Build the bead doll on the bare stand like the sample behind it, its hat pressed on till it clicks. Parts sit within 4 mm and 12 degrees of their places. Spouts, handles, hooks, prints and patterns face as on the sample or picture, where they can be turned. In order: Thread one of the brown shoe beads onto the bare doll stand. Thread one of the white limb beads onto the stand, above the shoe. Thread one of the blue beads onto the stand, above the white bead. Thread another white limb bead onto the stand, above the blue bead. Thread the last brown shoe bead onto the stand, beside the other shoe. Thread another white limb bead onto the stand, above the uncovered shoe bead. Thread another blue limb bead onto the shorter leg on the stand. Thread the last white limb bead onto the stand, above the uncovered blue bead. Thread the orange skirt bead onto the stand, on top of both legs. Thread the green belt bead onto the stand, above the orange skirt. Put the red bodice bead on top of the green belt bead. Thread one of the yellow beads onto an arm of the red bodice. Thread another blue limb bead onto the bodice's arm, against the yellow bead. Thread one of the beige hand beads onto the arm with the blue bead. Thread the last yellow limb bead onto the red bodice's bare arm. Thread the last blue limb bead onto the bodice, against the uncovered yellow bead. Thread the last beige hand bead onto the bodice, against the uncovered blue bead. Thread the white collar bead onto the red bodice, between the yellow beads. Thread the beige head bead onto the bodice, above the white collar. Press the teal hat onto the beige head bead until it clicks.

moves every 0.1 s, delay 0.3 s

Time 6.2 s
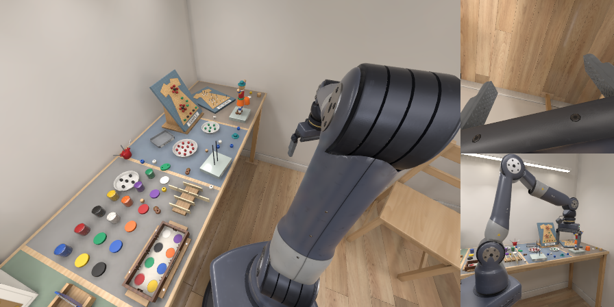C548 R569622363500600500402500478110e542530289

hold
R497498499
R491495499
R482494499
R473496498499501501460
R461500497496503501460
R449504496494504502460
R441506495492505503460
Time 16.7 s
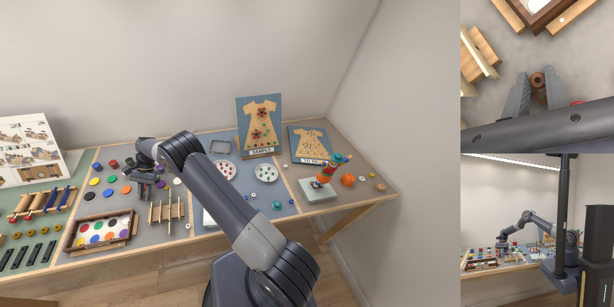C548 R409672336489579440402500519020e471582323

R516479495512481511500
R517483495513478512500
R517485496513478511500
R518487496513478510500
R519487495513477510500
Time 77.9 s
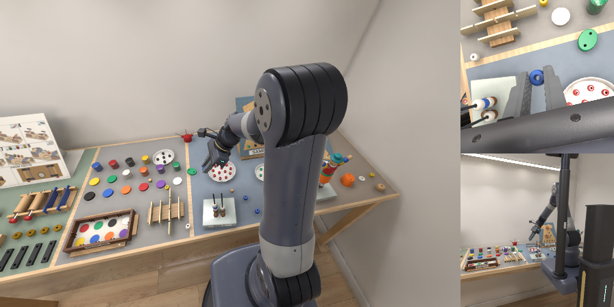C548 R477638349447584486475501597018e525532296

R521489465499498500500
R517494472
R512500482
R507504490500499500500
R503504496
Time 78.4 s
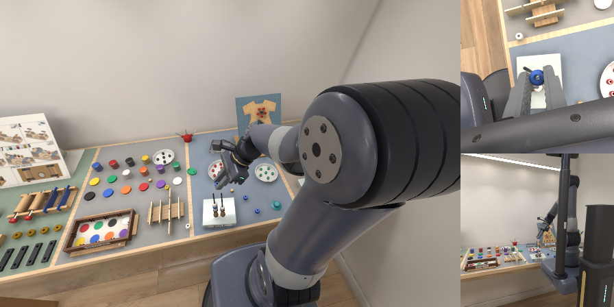C548 R490630328447583483471501596018e532527273

hold
hold
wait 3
R500501501
hold
hold
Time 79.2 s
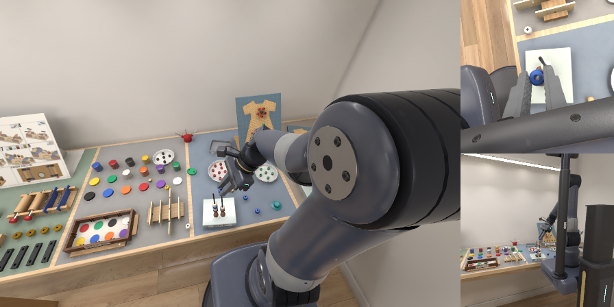C548 R492631325447583483471501596018e532527272

hold
R501501500
R501502500
R501505500
R500508500
R500511500
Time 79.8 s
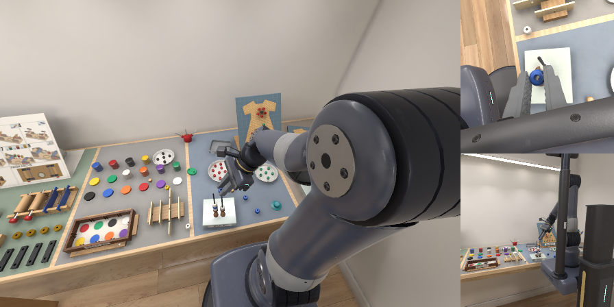C548 R492632326447583483471501596018e532527273

R501515500
R501522500
R500528500
R500531500
R501533500
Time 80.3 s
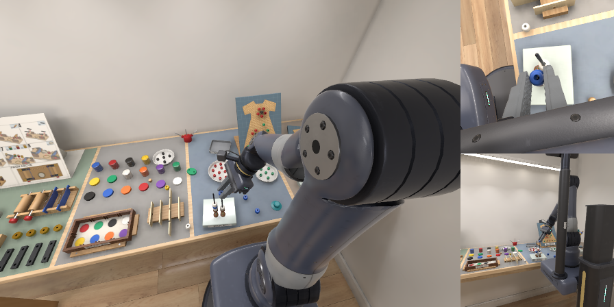C548 R492639326447583483471501596018e531528281

R501529500
R501523500
R500517500
R500511500500500500510
R501506499500500500507
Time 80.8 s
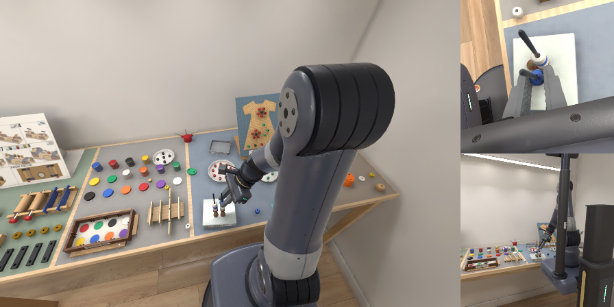C548 R492655326446583483471501596018e529532298

hold
hold
hold
hold
R502493500
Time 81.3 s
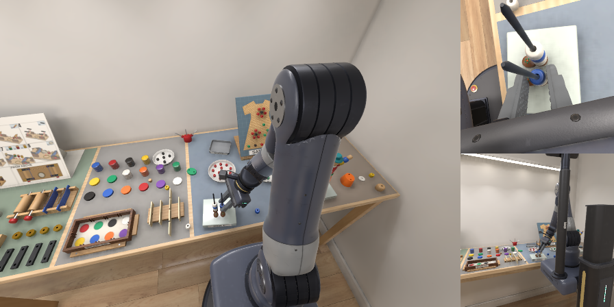C548 R492660326446583483471501596025e529534302

R504486501
R507477502
R510469502501499499511
R514458503502496498500
R513451501502493497500
R496451495502491496500
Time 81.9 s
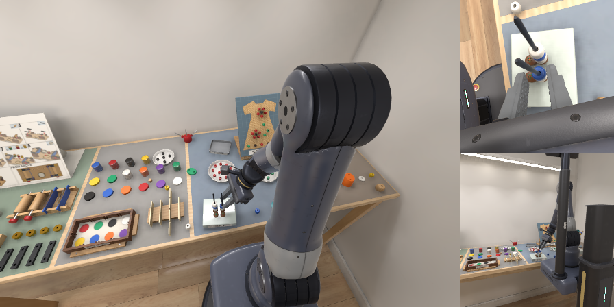C548 R495650326447583483470500595027e531530290

R474457487502490496500
R456473482502490496500
R447490479503489496500
R446509479502489497500
R448523480502490497500
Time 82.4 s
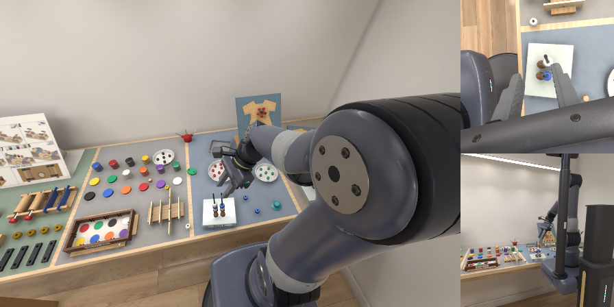C548 R487627322457588479455499589036e533527268

R458539484501490497500
R469551488501490497500
R480558492501490497500
R489556495501491498500
R496548497501493499500
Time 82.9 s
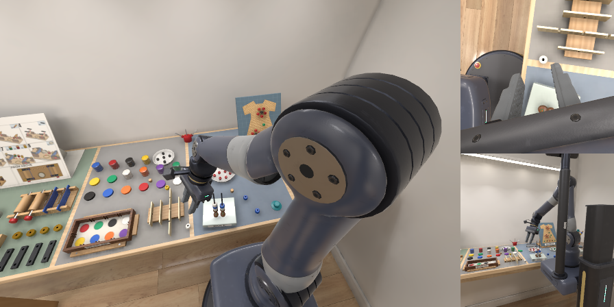C548 R463643312468592475438500579036e521528281

R499538498501496499500
R500526499500498500500
R501518499
R501508500
hold
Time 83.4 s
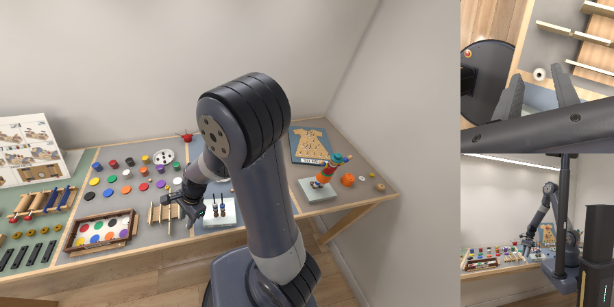C548 R459667310474593473430501571036e504537297

hold
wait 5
R502504499
R502510499500500500496
R502512500
R501511500
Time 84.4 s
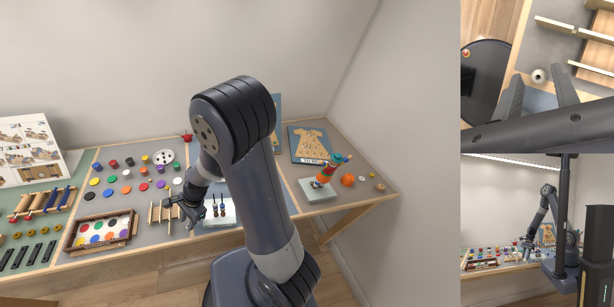C548 R459669310473593473430500571036e502539299

R501506500
hold
hold
R501500500501500500479
hold
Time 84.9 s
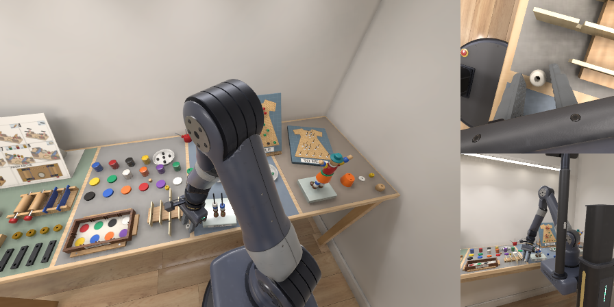C548 R460674310474593473430501571032e499541302

hold
hold
hold
hold
R501493500
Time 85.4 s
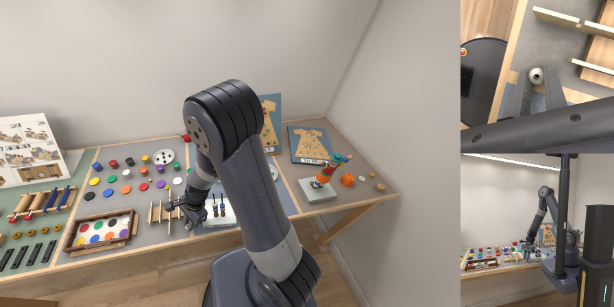C548 R460674310474593474430500571018e499541302

R501486500
R501478500500501500500
R502471500499502500500
R505460502500504500500
R509452504500506500500
R517448506500508500500
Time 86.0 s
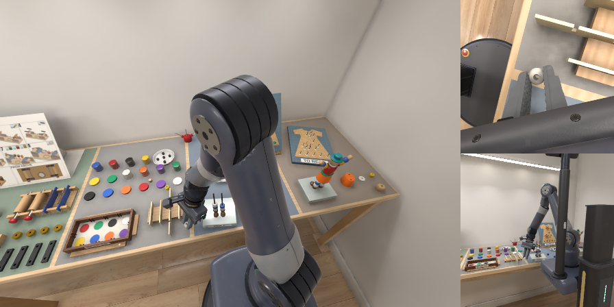C548 R460665310473593474431501572018e505536296

R524448510500508499500
R533452514500508499500
R540460518500508500500
R544469519500508500500
R543479519500507500500
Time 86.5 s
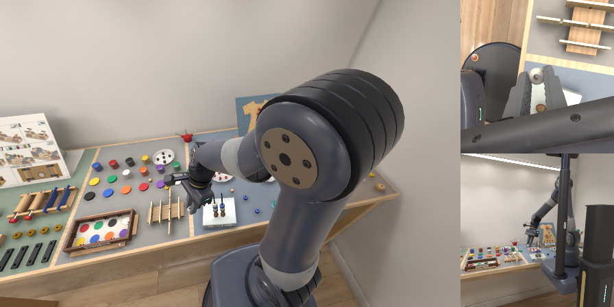C548 R471637315470593478442500581018e526527276

R536492516500505499500
R528503512500503499500
R516510507
R507512503
R502508501
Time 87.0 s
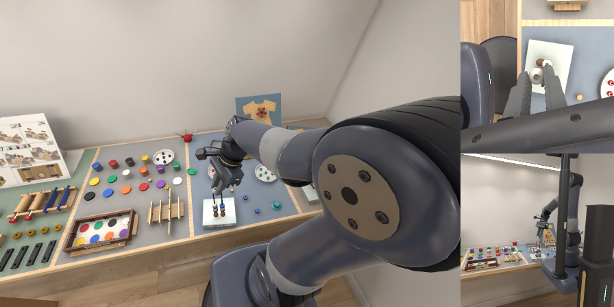C548 R491628325468593482452500587018e533527268

hold
hold
hold
R501500500
hold
R500502501499500501500
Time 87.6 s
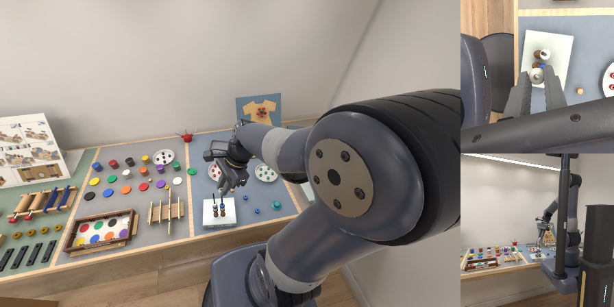C548 R493632326468593482451500587018e532527271

R500504501
R501506501
R501508500
R500512500
R500517500
R501526499
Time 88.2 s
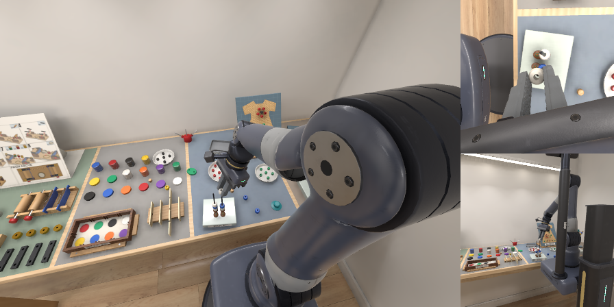C548 R493634326467593481451501587018e531527273

R501532500
R501532500
R500527500
R500521499
R501514500500500500510
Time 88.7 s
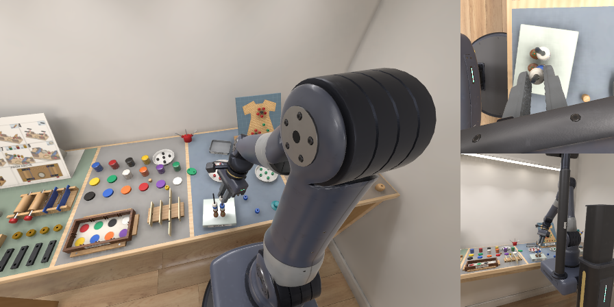C548 R493649326467593481451501587018e528529285

R501506500500500500507
hold
hold
hold
hold
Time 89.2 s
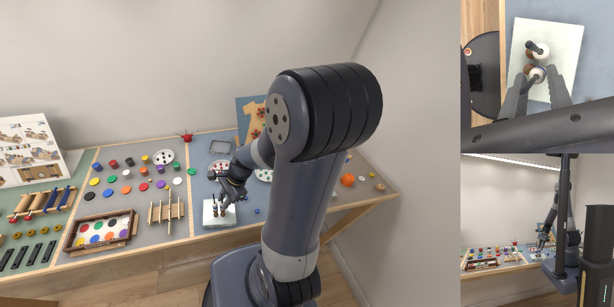C548 R493656326467593481451501587025e526530292

R501494501
R503487501
R505478502
R507470503501500500540
R514460504501498500540
R521452506502496500539
R528451511503494499500
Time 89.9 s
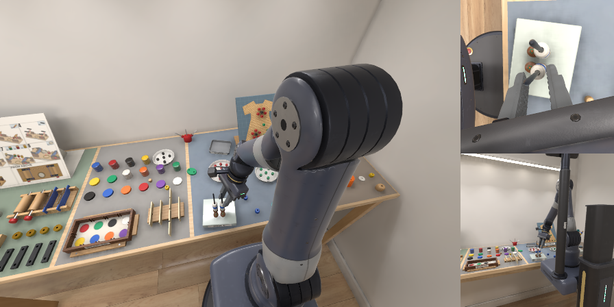C548 R494648327467593481451501587025e529528283

R534453516504493498500
R540460523504492497500
R545468529504491497500
R547481535504491497500
R548492540504491497500
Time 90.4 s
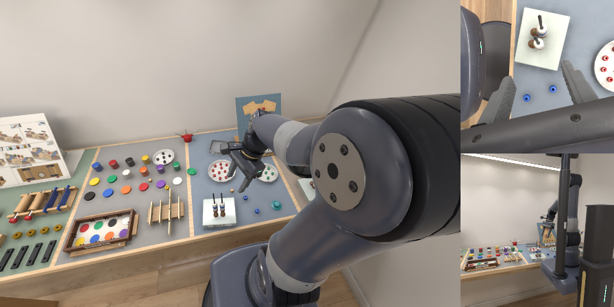C548 R508623333470594484443496582066e533527269

R548503542504491497500
R549511543504490497500
R550515540504490497500
R552516537504491497500
R554517533504491497500
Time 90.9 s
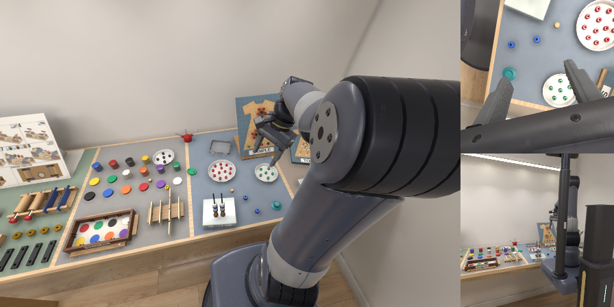C548 R533617354477597487430493571066e536529286

R556517528504491497500
R557517522504491497500
R559517516504490496500
R561517510504490496500
R563517505504491496500
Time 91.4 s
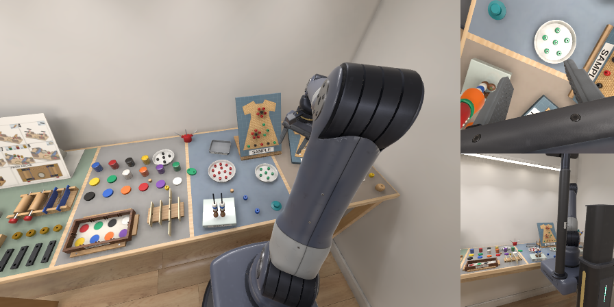C548 R562625372484598490419492558066e547536304

R563517499503491496500
R561516494503491496500
R561516490503490497500
R560517487503490496500
R560520485503491496500
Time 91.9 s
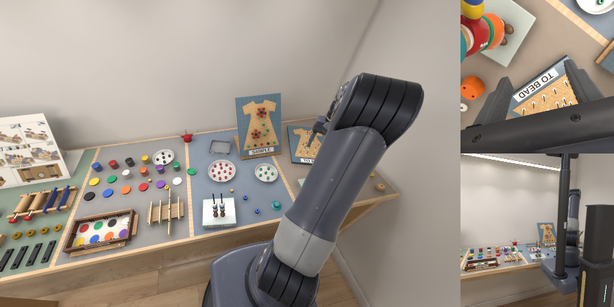C548 R595634376491599494410494542066e562544311

R556524485503491496500
R545533485502492496500
R532539487501494497500
R517538491501496498500
R504532496
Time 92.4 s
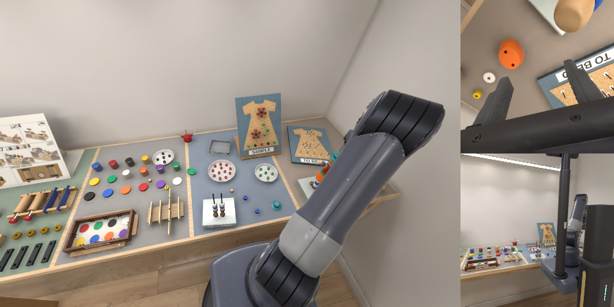C548 R627645369497600499403497526066e577553313

R498524499500499499500
R498517499
R499508499
hold
hold
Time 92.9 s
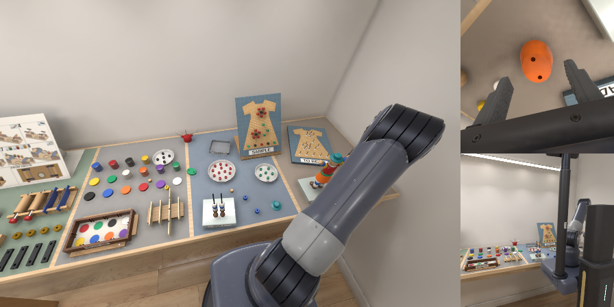C548 R633663366499600499402499520066e583559315

R499499500
hold
hold
R499499500
R498499500
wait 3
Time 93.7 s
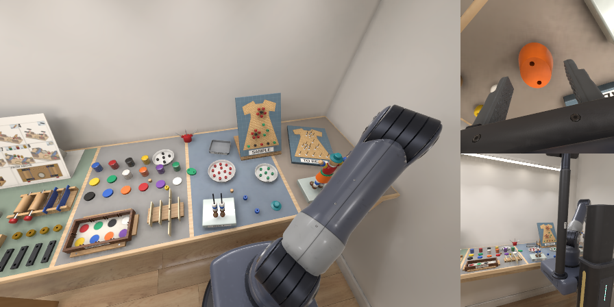C548 R633664366500600499402500520066e583559316

R501505499500499500500
R502511498500498500500
R501517498
R500520499501498499496
R499519500
R499514500500500500500
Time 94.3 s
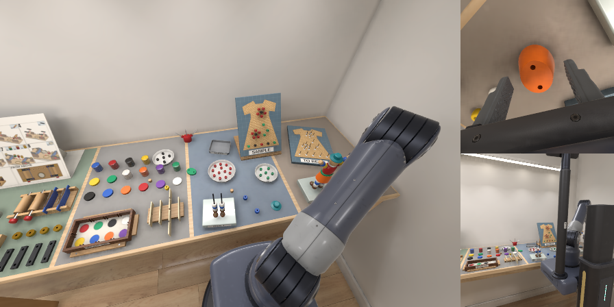C548 R633669366499600499402500519066e584561317

R500507500
hold
hold
R499499499500500500476
R499499499
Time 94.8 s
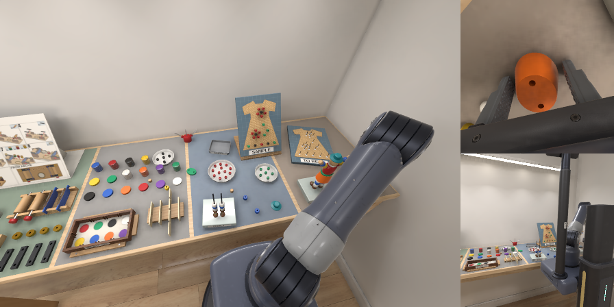C548 R633676366500600500402500517062e586565318

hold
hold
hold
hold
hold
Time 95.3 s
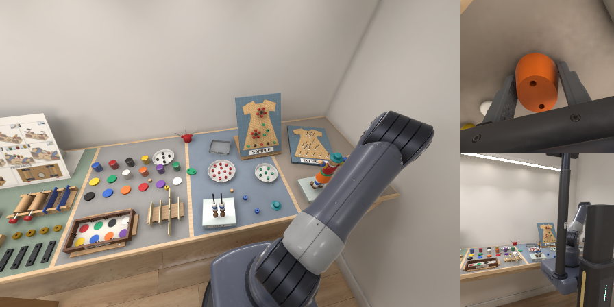C548 R633676366500600500402500517050e586565318

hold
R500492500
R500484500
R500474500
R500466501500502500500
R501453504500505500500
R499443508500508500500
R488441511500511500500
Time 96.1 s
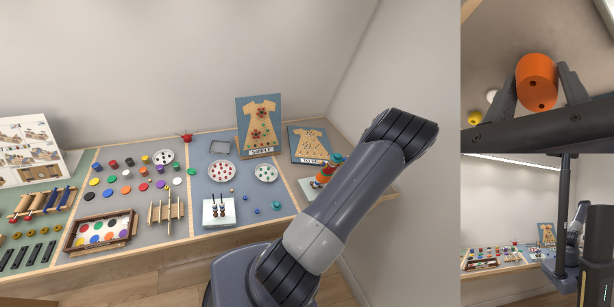C548 R634665366500600500402500519051e583560316

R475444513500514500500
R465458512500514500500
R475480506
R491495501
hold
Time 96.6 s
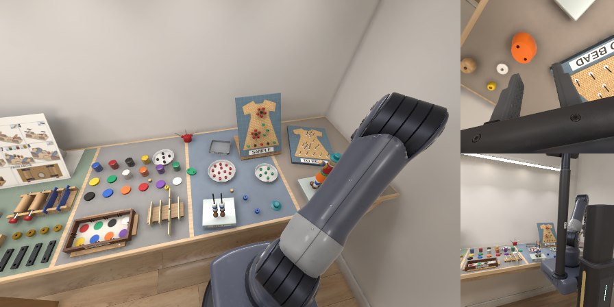C548 R625637372500600500408500539038e572549311

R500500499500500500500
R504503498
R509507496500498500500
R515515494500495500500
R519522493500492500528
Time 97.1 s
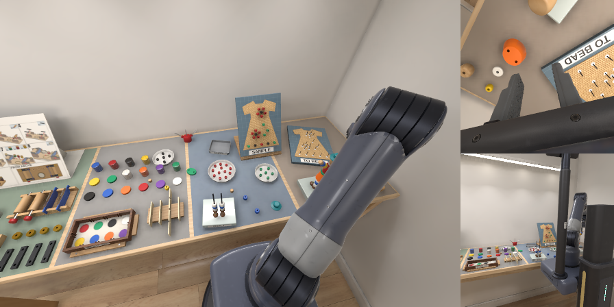C548 R623636372500600500409500541038e571548311

R523534491500490500500
R522542492500488500500
R515541494500489500500
R507535497500491500500
R502525498501494499500
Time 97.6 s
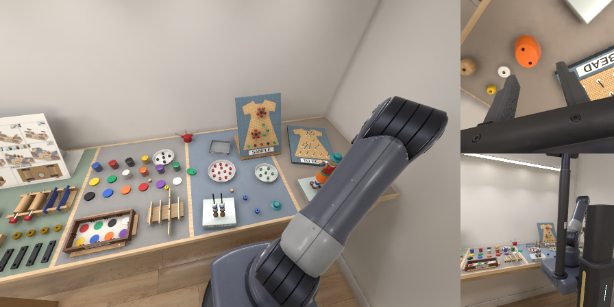C548 R634651369500600499403500526057e580556314

R501518499
R500508499
R499502499500500500500
hold
hold
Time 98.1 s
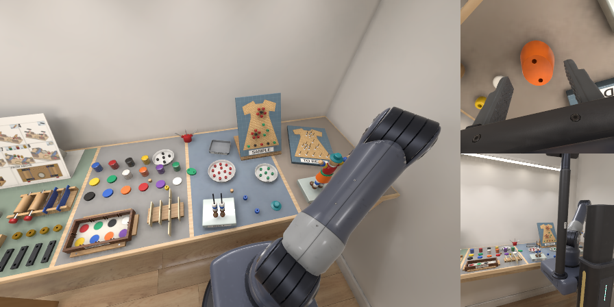C548 R636664368500600500401500516066e584561316

R499505500
R499512500
R499519499
R499521499499500500496
R500518500
R499514500
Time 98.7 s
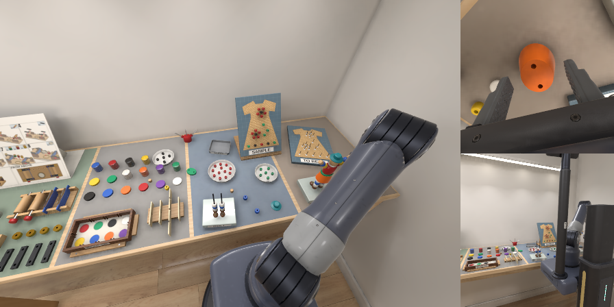C548 R636669368500600500401500516066e585563318

R499507499
hold
hold
R500499499501501500476
hold
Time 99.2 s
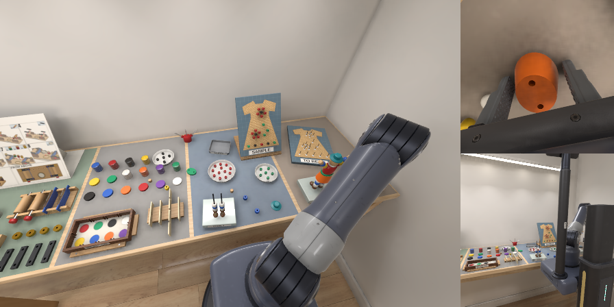C548 R635676368500600499401500516062e587567319

R499499500500500500500
R499499500
hold
hold
hold
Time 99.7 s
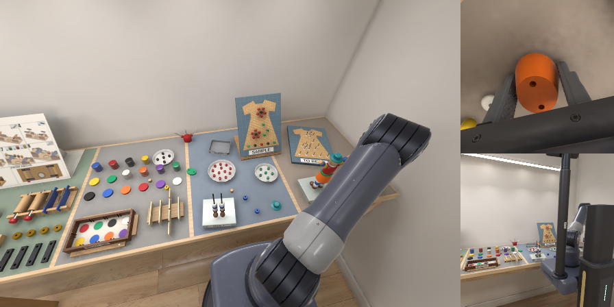C548 R636676368500600499401500517050e587567319

R500493500
R500485500
R499476499
R498467499500502500500
R497455499500504500500
R495445499500507500500
R491440497500510500500
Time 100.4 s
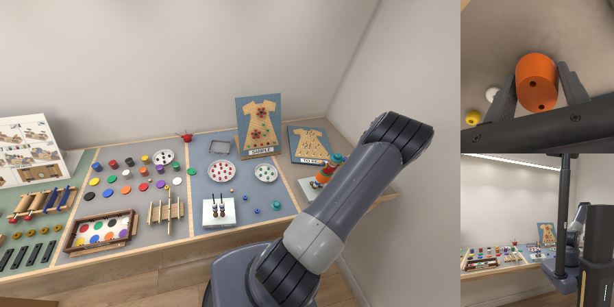C548 R635668368500600500401500517050e584562317

R487437496500513500500
R482438495500514500500
R477441494500513501500
R469445491500513501500
R462451489500514500500
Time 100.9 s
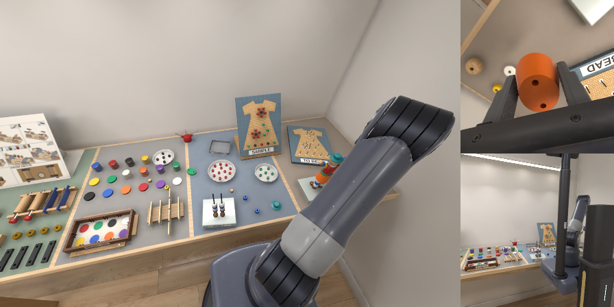C548 R631637367500600500406500535049e574548308

R453460487499514500500
R447470486499514501500
R443482485500514501500
R440492483500513500500
R438501483500513500500
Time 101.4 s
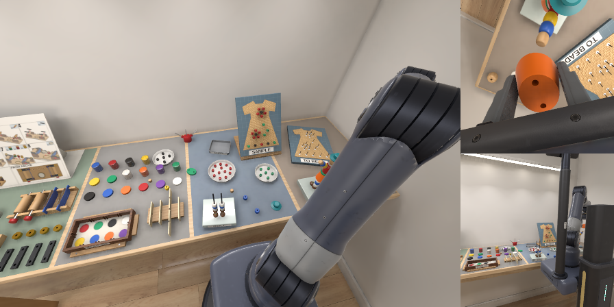C548 R611611361500600499419501558049e556534295

R438507483500514501500
R439511483500514501500
R439512484500514501500
R439512484500514501500
R439512483500513501500
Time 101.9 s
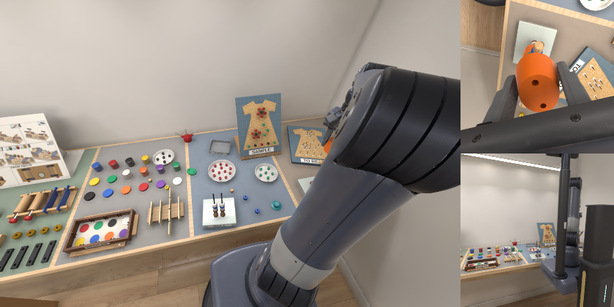C548 R578609351500600500437501578049e538527277

R440512484500513501500
R439513484500514501500
R438513484500514501500
R440513484500513501500
R440514484500514501500
